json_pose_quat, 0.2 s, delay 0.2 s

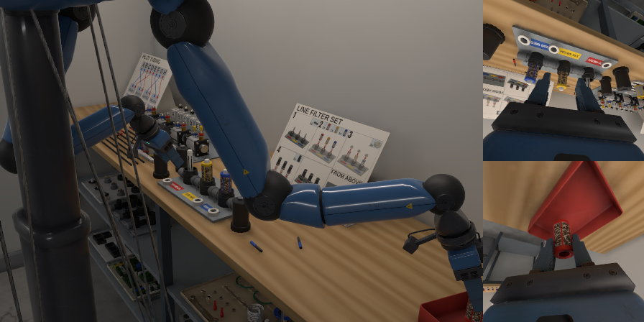R 398 -692 127, 21 -36 -91, 86 51 0, 35. L 354 220 167, 57 0 -82, 0 100 0, 50. Base. Camera -496 -973 711, 65 68 -35, 72 -69 0
{"right": {"position": [0.398, -0.692, 0.127], "rotation": [0.185, 0.483, 0.849, -0.104], "gripper": 0.035}, "left": {"position": [0.354, 0.220, 0.167], "rotation": [0.301, 0.000, 0.954, 0.000], "gripper": 0.050}, "base": [0.000, 0.000, 0.000]}

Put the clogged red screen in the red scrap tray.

{"right": {"position": [0.389, -0.736, 0.077], "rotation": [0.186, 0.485, 0.848, -0.107], "gripper": 0.026}, "left": {"position": [0.354, 0.219, 0.167]}}
